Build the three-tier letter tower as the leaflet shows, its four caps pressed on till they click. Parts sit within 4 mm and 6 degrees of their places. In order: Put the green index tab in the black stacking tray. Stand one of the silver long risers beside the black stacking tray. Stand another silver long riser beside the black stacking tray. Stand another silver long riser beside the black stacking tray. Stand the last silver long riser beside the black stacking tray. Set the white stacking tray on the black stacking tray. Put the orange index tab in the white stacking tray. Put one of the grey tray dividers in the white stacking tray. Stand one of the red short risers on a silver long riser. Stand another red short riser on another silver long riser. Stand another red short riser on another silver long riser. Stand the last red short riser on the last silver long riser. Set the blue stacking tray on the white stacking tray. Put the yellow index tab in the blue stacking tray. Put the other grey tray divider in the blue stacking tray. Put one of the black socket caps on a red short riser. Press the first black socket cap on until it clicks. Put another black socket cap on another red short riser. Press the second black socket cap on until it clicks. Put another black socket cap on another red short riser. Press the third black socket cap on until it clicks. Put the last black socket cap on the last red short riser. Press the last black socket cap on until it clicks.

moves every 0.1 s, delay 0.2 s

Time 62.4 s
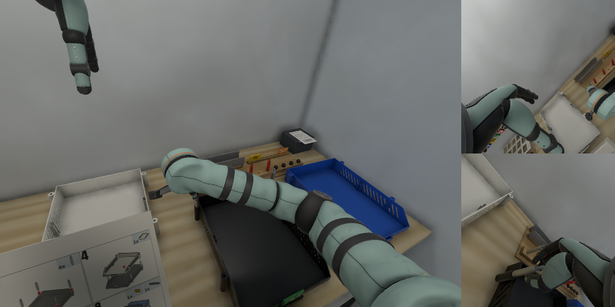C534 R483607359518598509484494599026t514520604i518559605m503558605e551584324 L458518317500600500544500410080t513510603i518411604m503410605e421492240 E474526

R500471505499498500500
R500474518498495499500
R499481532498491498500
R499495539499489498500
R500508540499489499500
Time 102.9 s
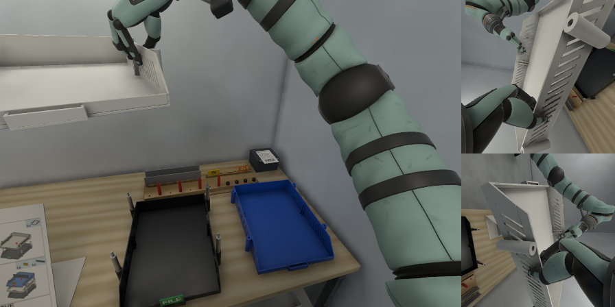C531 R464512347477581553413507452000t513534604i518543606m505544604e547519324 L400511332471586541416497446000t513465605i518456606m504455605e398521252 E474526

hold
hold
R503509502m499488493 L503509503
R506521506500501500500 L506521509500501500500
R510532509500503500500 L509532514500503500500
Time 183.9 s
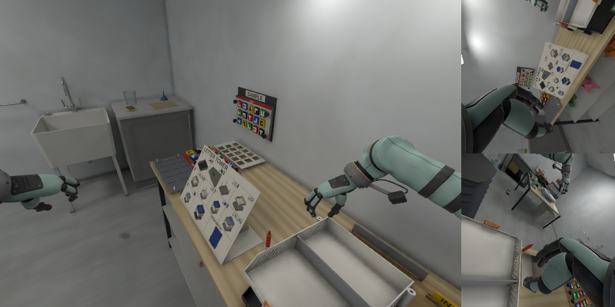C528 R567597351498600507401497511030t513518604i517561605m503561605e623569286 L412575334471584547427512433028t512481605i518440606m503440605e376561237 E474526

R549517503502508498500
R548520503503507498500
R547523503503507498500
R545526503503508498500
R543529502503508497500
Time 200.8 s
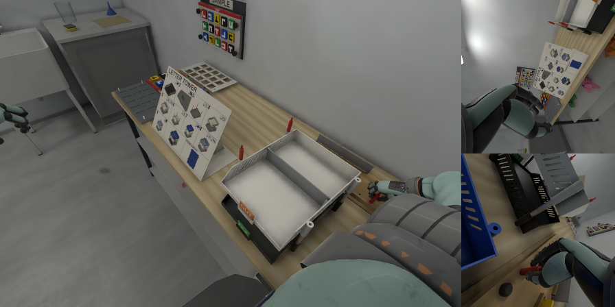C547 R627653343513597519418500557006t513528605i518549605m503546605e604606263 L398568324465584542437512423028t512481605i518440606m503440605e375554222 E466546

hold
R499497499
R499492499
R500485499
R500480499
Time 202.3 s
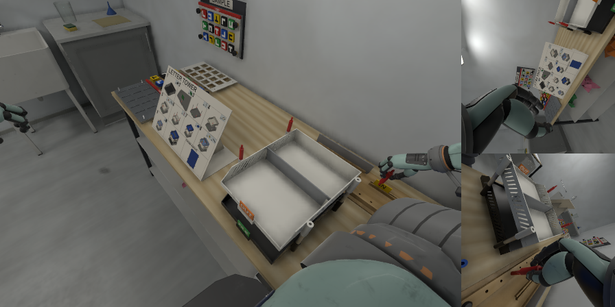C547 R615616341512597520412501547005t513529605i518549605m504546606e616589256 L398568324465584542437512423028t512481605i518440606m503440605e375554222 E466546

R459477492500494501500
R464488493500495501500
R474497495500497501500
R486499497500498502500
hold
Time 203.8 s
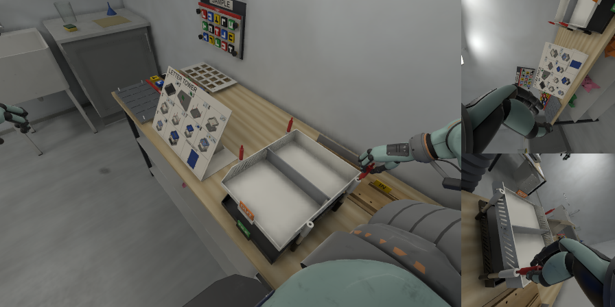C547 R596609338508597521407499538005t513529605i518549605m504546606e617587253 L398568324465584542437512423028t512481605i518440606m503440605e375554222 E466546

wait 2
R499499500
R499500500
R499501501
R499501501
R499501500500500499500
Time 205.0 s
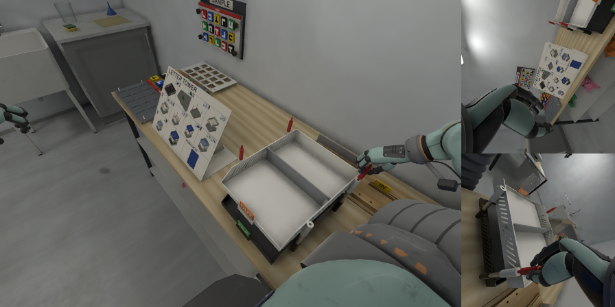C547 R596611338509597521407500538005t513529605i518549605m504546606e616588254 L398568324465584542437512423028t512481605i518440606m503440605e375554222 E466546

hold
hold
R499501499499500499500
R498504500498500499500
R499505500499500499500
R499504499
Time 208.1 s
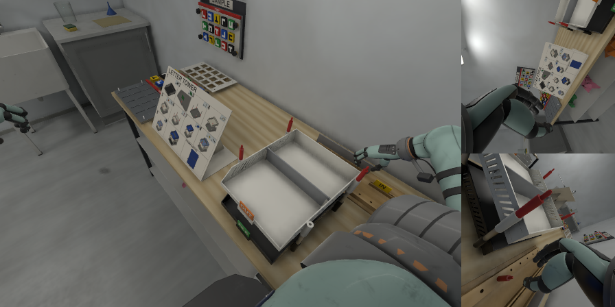C547 R613633357512598517416501555030t513518605i517561605m504560605e610598270 L398568324465584542437512423028t512481605i518440606m503440605e375554222 E466546

R501514500
hold
hold
hold
R500498499
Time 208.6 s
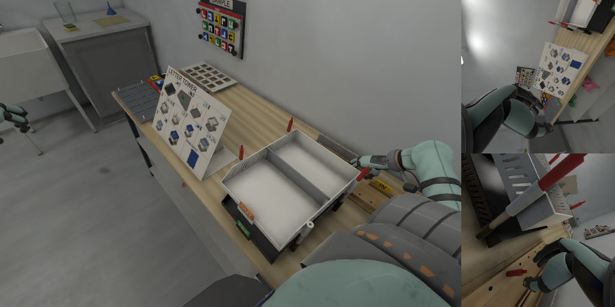C547 R614641358513598518418500557030t513518605i517561605m504560606e607602271 L398568324465584542437512423028t512481605i518440606m503440605e375554222 E466546

hold
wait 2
R499508499
R499519500501500499500
R500522500
R500520499
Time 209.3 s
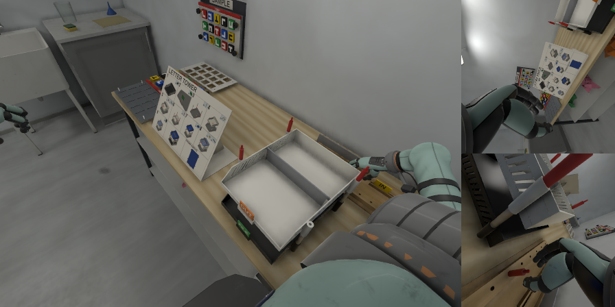C547 R613645359513597518418500557030t513518605i517561605m504560606e605604271 L398568324465584542437512423028t512481605i518440606m503440605e375554222 E466546

R499514499
R500508498
R500503498
hold
hold
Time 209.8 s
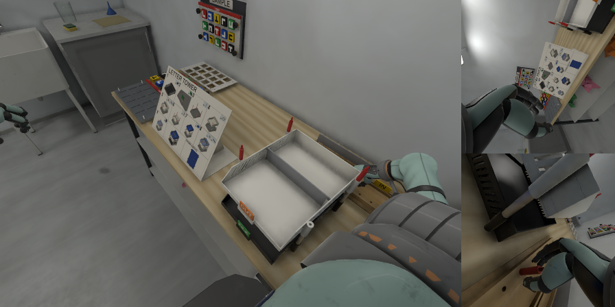C547 R614653358513597518418501557030t513518605i517561605m504560606e603607272 L398568324465584542437512423028t512481605i518440606m503440605e375554222 E466546

hold
Rt501511500i501491501m500489500
Rm499490501
Ri500490500m500489500
Rm500493499
hold
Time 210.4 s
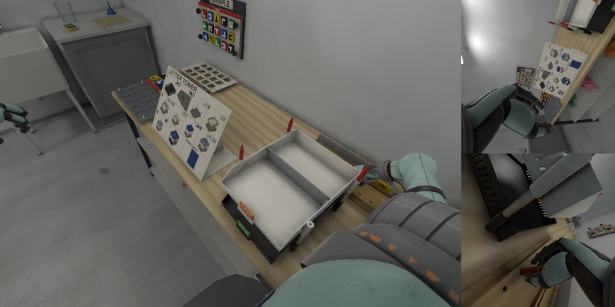C547 R614653359514597518418501557009t514528605i518551606m503549606e603607272 L398568324465584542437512423028t512481605i518440606m503440605e375554222 E466546

Rt500502499i500498499m500497499
Rt500504499i500497499m500496499
Rt499506498i500497498m500494498
Rt499507498m500494498
Rt499508498i499497498
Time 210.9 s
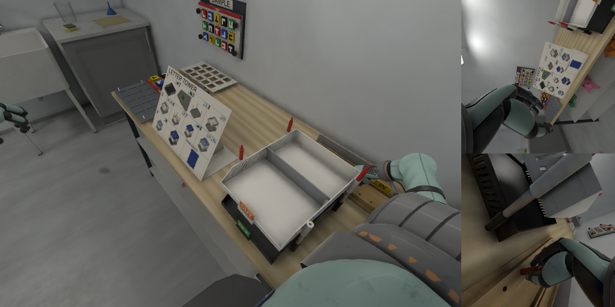C547 R614653359514597519418501557006t514528605i518549605m503546606e603607272 L398568324465584542437512423028t512481605i518440606m503440605e375554222 E466546

Rt499509498
hold
R500497499
R500491499
R500485499e503498499
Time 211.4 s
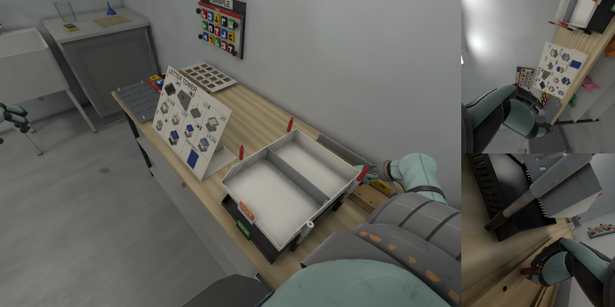C547 R614653359514597518418501557005t514529605i517549604m503545606e603607272 L398568324465584542437512423028t512481605i518440606m503440605e375554222 E466546

R500481499
R499478500
R499475504
R498471509
R494463515500499500500
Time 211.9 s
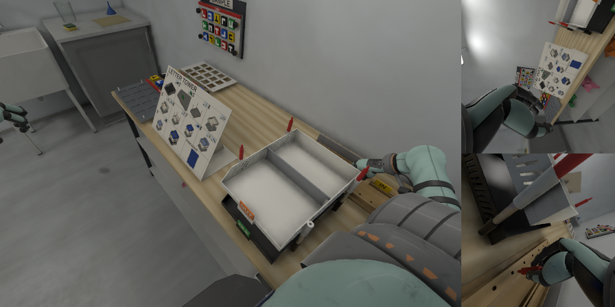C547 R613641360514597519418501557005t514529605i517549604m503545606e606603272 L398568324465584542437512423028t512481605i518440606m503440605e375554222 E466546

R490455520
R483452521500498500500e511479521
R477452519e508480521
R470455515500498501500
R464459511
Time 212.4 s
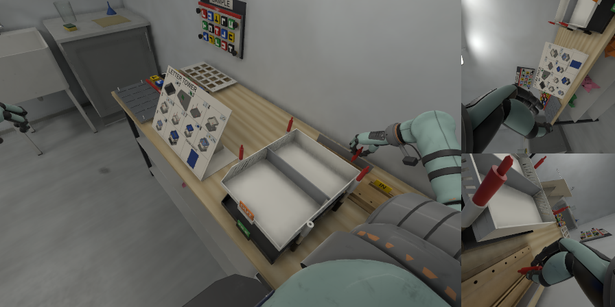C547 R606620370514597518417501555005t514529605i517549604m503545606e612593281 L398568324465584542437512423028t512481605i518440606m503440605e375554222 E466546

R459463508501498501500
R455466505
R452471501500498500500
R450476498
R449479496500498501500e498490517
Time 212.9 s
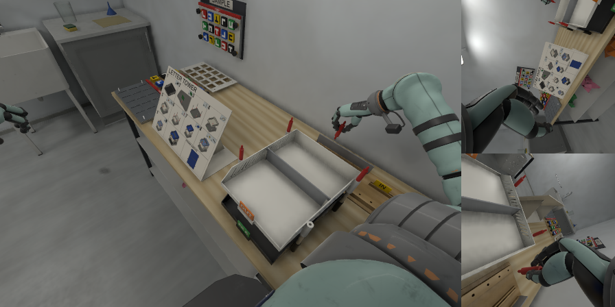C547 R583602374513597519415501553005t514529605i517549604m503545606e615582290 L398568324465584542437512423028t512481605i518440606m503440605e375554222 E466546

R448482494e496491518
R447484491501498501500e496488519
R446486489501498501500e495486520
R446489488500498501500e492485524
R446489487500498501500e490482526
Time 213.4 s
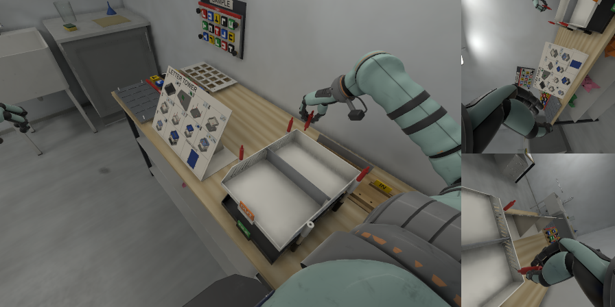C547 R555593371513597520414501550005t514529605i517549604m503545606e614575300 L398568323465584542437512423028t512481605i518440606m503440605e375554222 E466546

R446491486500498501500e487481528
R446493484500498502500
R447494483500498502500
R447495482501498501500e475487532
R447495481501498501500e468498534
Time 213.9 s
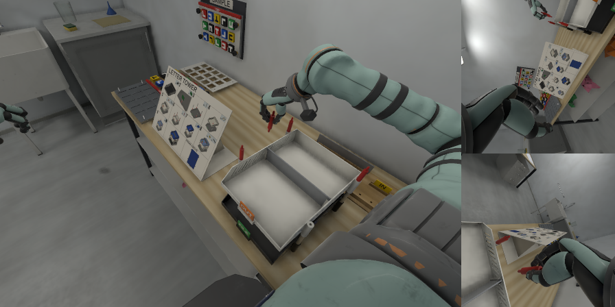C547 R523589363512597519412502548005t514529605i517549604m503545606e606563316 L398568323465584542437512423028t512481605i518440606m503440605e376554222 E466546

R447496480500498502500e462507534
R447497479500497502500e455512533
R447497478e451514531
R448497476500498501500e447513527
R449498475500498501500e445511523
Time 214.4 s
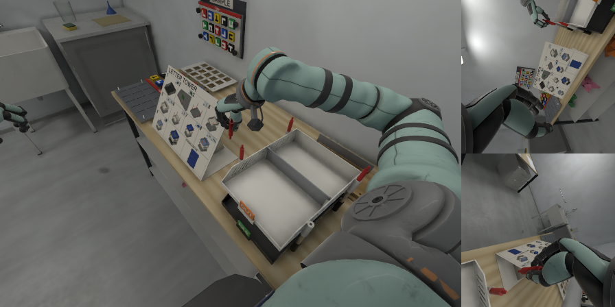C547 R497588353511597520411501545005t514529605i517549604m503545606e584564334 L398568323465584542437512423028t512481605i518440606m503440605e376554222 E466546

R449498474500497501500e443508518
R450499473e442507514
R451498472500498501500e443504509
R453499471500498501500e444503504
R454499470500498501500e445501500
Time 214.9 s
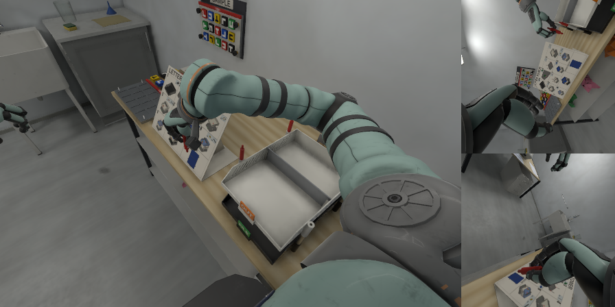C547 R470588339510597520409501542005t514529605i517549604m503545606e553568343 L398568323465584542437512423028t512481605i518440606m503440605e376554222 E466546

R454500468500498501500e445500496
R456499467500498501500e447499492
R459498467500498501500e451498488
R468499472
R478499479500499501500
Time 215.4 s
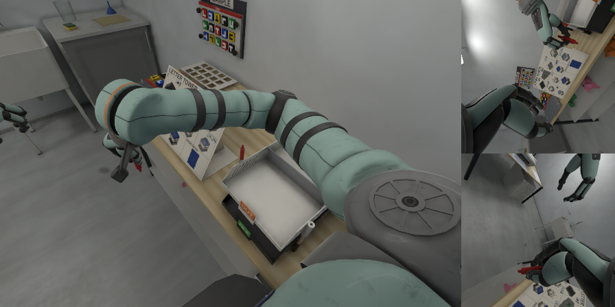C547 R445589323510597521408501540005t514529605i517549604m503545606e524567340 L398568323465584542437512423028t512481605i518440606m503440605e376554222 E466546

R490498488
hold
hold
hold
R501499500
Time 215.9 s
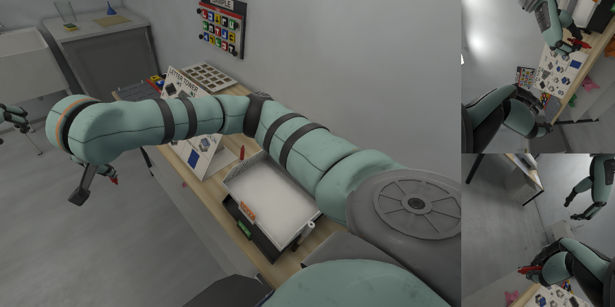C547 R439589317509597521408500539005t514529605i517549604m503545606e517566338 L398568323465584542437512423028t512481605i518440606m503440605e376554222 E466546

hold
B500503497
B499513489
B497526477
B496538466
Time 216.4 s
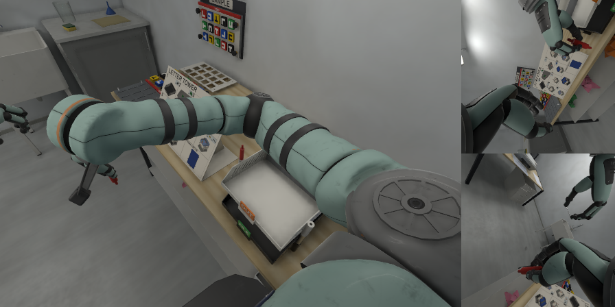C547 R438589317509597521408500539005t514529605i517549604m503545606e515566336 L398568323465584542437512423028t512481605i518440606m503440605e375554220 E466546

B496548457
B496556450
B496560446
B496561445
B496559447
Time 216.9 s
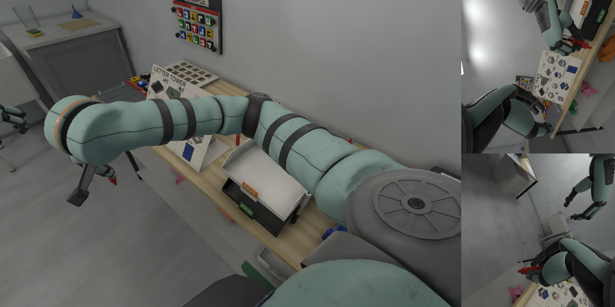C547 R438589317509597521408500539005t514529605i517549604m503545606e517566339 L398568323465583542437513423028t512481605i518440606m503440605e376554223 E466546

B496552453
B497543462
B497532472
B498519483
B499507493
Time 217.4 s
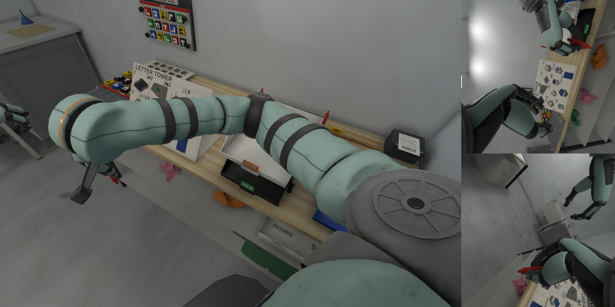C547 R440589318509597521408500539005t514529605i517549604m503545606e519566340 L399568324465584542437513423028t512481605i518440606m503440605e379554224 E466546

B500502492
B501502483
B501505472
B501507462
B501509453
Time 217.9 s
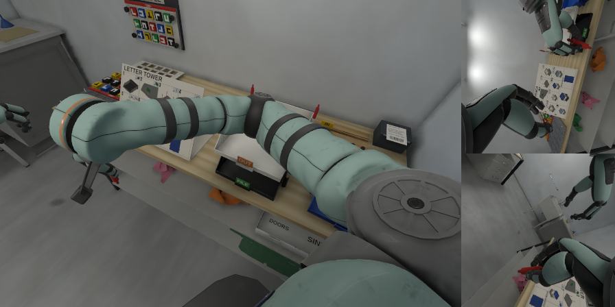C547 R438589317509597521408500539005t514529605i517549604m503545606e516566337 L398568323465584542437512423028t512481605i518440606m503440605e375554221 E466546

B501511444
B502512437
B502513432
B502514427
B503514423
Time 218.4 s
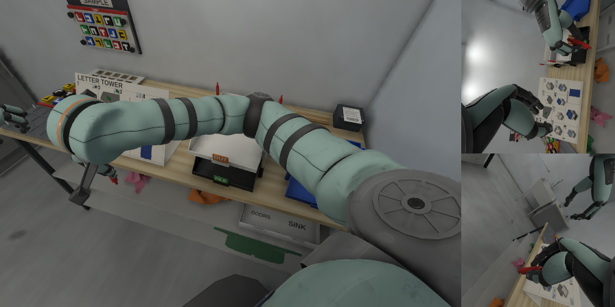C547 R439589317509597521408500539005t514529605i517549604m503545606e517566338 L398568323465584542437513423028t512481605i518440606m503440605e376554222 E466546

B503515421
B502515421
B502515423
B503515425
B503514429
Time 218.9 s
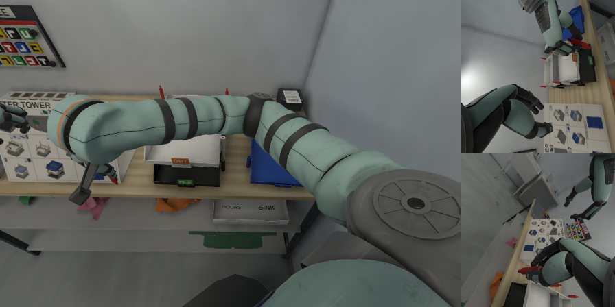C547 R439589317509597521408500539005t514529605i517549604m503545606e517566338 L398568323465584542437512423028t512481605i518440606m503440605e376554222 E466546

B502512435
B501511441
B501510449
B501508458
B501506467
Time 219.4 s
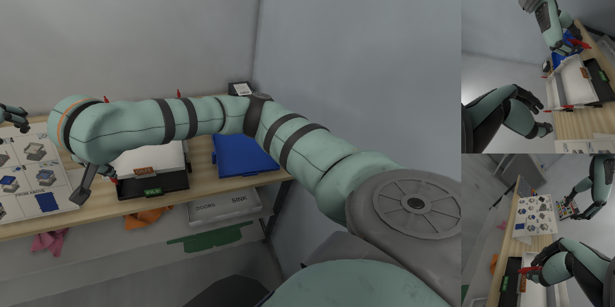C547 R439589317509597521408500539005t514529605i517549604m503545606e517566338 L398568323465584542437512423028t512481605i518440606m503440605e376554222 E466546

B501505477
B500503488
B503501494
B512500487
B525501474
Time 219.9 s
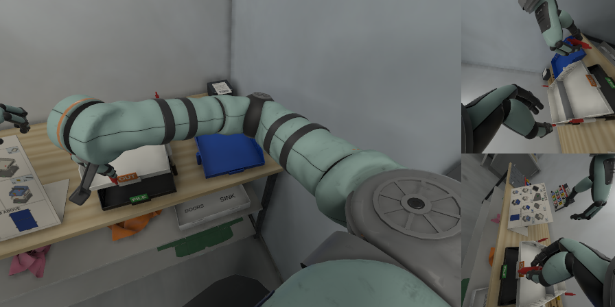C547 R439589317509597521408500539005t514529605i517549604m503545606e517566338 L398568323465584542437513423028t512481605i518440606m503440605e376554222 E466546

B537502461
B546501451
B552501444
B554501441
B552501443
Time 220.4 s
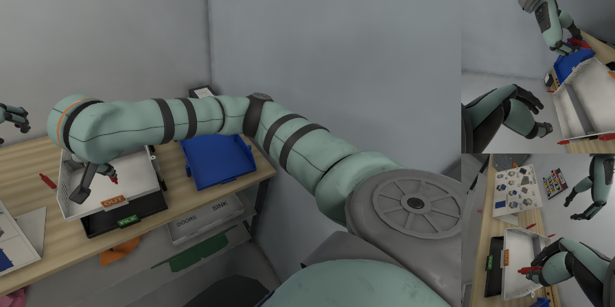C547 R439589318509597521408500539005t514529605i517549604m503545606e517566336 L398569324465584542437513423028t512481605i518440606m503440605e379554217 E466546

B548501448
B539502457
B528502469
B516501483
hold
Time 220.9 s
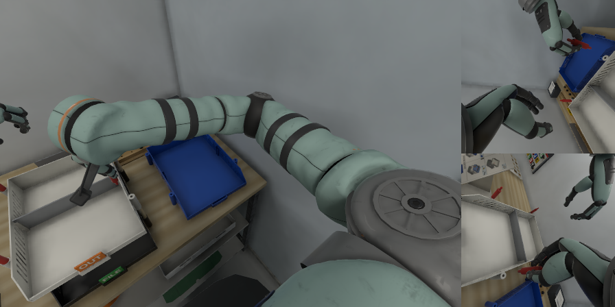C547 R439589316509597521408500539005t514529605i517549604m503545606e518566336 L399568322465584542437512423028t512481605i518440606m503440605e377554219 E466546

hold
hold
hold
hold
hold
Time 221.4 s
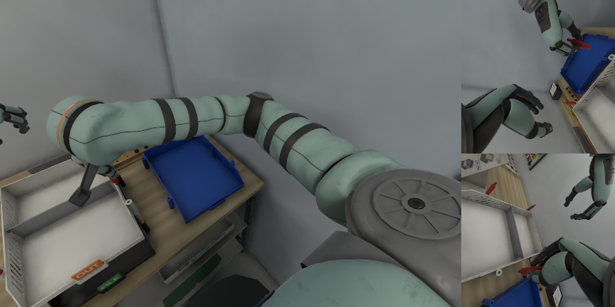C547 R439589317509597521408500539005t514529605i517549604m503545606e516566339 L398568323465583543437513423028t512481605i518440606m503440605e375554223 E466546

hold
hold
hold
hold
R501508499500500499500
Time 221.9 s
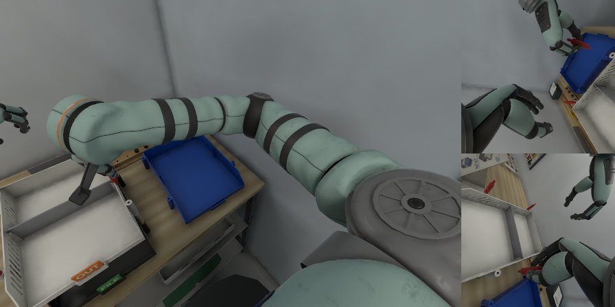C547 R439589317509597521408500539005t514529605i517549604m503545606e517566338 L398568323465584542437512423028t512481605i518440606m503440605e376554221 E466546

R499519500499499498500
R498528501499498498500
R499534500499498498500
R500530499499499498500
R500521499500499498500
